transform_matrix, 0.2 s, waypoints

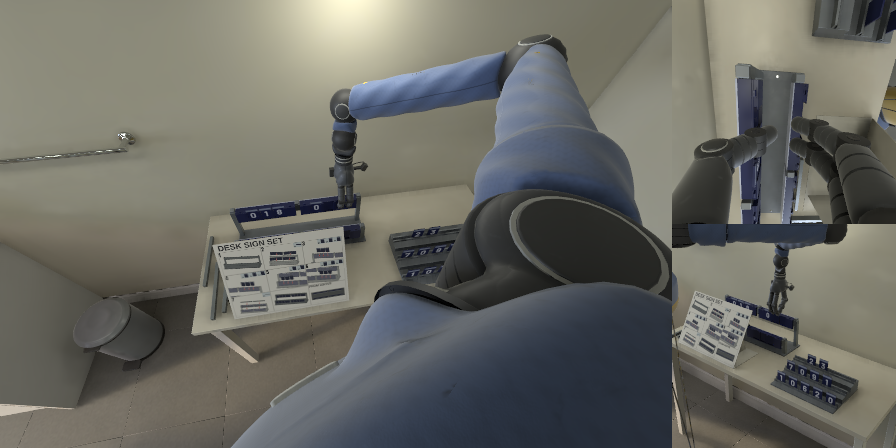R 615 -527 220, -4 4 -100, -86 51 5, 16, tips 0 -20 176, 15 18 178, -15 18 178. Base. Head -41 52. Camera 112 -59 953, 46 -40 -79, -65 -76 0
matrix: -0.516 -0.856 -0.043 0.615 -0.857 0.514 0.035 -0.527 -0.008 0.055 -0.998 0.220; gripper: 0.016; thumb: 0.000 -0.020 0.176; index: 0.015 0.018 0.178; middle: -0.015 0.018 0.178
base: 0.000 0.000 0.000
head: -0.713 0.905

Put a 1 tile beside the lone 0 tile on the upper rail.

matrix: -0.516 -0.855 -0.048 0.572 -0.857 0.515 0.037 -0.557 -0.007 0.060 -0.998 0.212; thumb: 0.000 -0.020 0.177; middle: -0.015 0.019 0.178
head: -0.710 0.905
